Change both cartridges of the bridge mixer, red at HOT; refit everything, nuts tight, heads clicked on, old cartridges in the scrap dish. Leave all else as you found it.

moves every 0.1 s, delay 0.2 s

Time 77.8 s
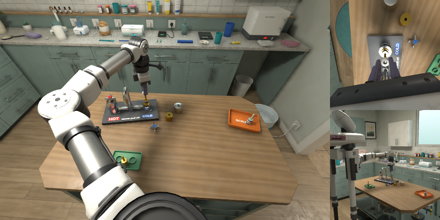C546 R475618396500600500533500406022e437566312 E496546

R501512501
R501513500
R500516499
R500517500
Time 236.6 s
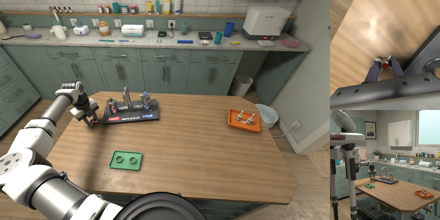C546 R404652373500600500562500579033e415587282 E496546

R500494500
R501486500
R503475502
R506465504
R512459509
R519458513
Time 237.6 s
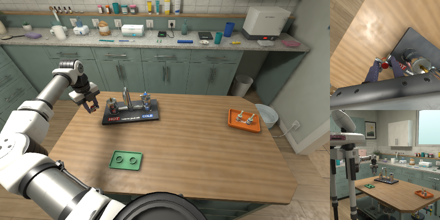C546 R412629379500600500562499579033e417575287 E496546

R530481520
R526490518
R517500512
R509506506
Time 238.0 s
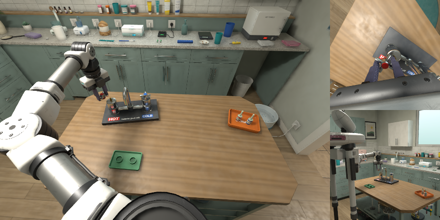C546 R424618386500600501562499579033e423569296 E496546

R503505502500500500500
hold
R500500500
hold
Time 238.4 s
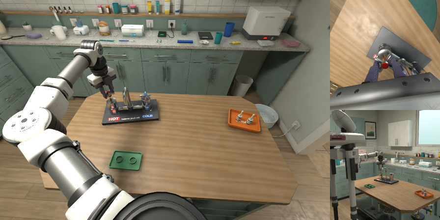C546 R430618391500600500562499579033e425569299 E496546

R500501500
R500504500e500505502
R500508500e499508499
R500511500
R500512500
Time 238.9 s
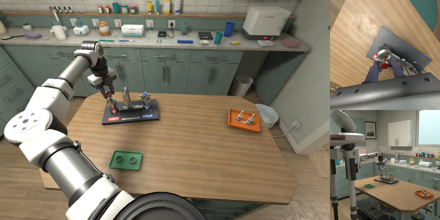C546 R430620391500600500562500579033e425570300 E496546

R500513500
R500512500
R500512500
R500512500
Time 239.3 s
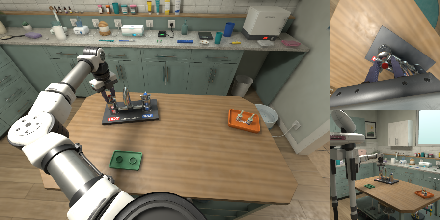C546 R430625391500600500562500579033e425573299 E496546

R500516500
R500519500
R500521500
R500522500
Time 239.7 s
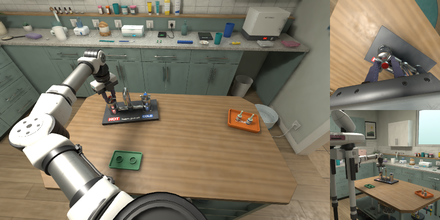C546 R430626392500600501562499579033e424575300 E496546

hold
R500522500
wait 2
R500515500
R500509500
R500503500
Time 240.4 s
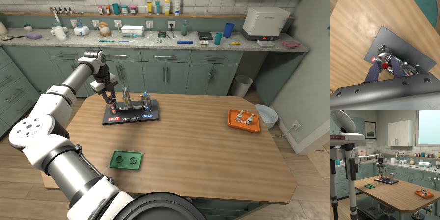C546 R430627392500600502562499579033e424575300 E496546

R500498500
R500496500
hold
hold
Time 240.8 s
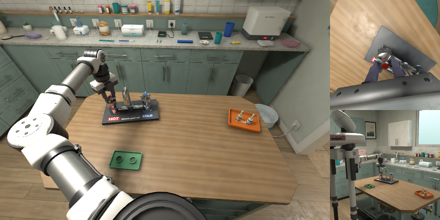C546 R430626391500600501562499579033e424574299 E496546

R500496500499500500516
hold
hold
hold
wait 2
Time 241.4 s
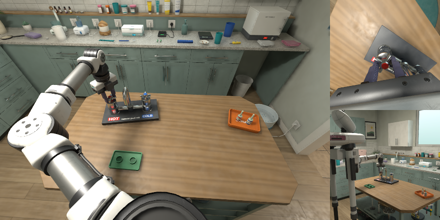C546 R430626391500600501562499579042e424574299 E496546

hold
hold
hold
R500486500
R500471499500500500540
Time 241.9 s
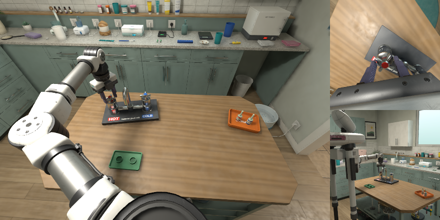C546 R430625391500600500562500579049e425574299 E496546

R503459494500500500540
R506455487500500500540
R510456478500500500540
R514461470500500500540
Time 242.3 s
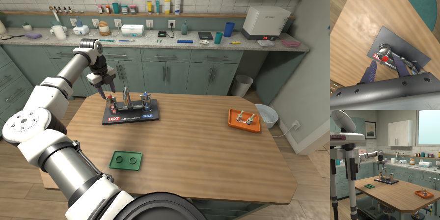C546 R431614390500600500562500579049e425568299 E496546

R518467463500500500533e488474469
R520474459e488474466
R519482460
R517489465
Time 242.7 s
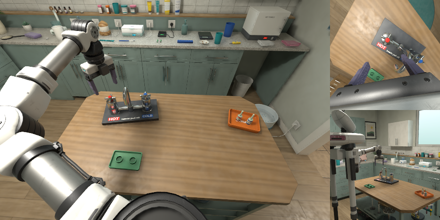C546 R435599380500600501562499579089e421558289 E496546

R512498474
R508503484
R504504493
R501502498
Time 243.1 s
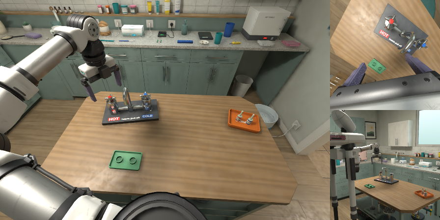C546 R443592363500600501562499579110e416553277 E496546

hold
hold
R500500500
hold
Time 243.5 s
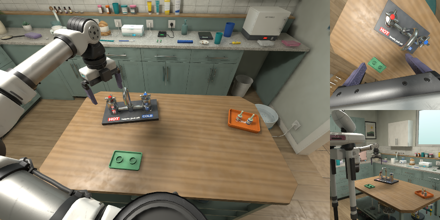C546 R444593361500600500562499579110e416554276 E496546

hold
hold
hold
hold
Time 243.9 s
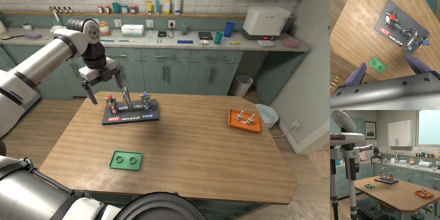C546 R444593361500600500562499579110e416554276 E496546

hold
hold
hold
hold
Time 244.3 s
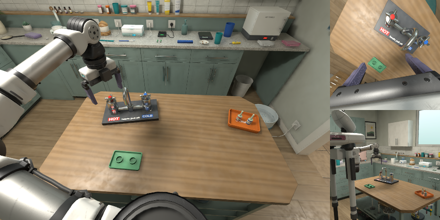C546 R444593361500600500562499579110e416554276 E496546

done
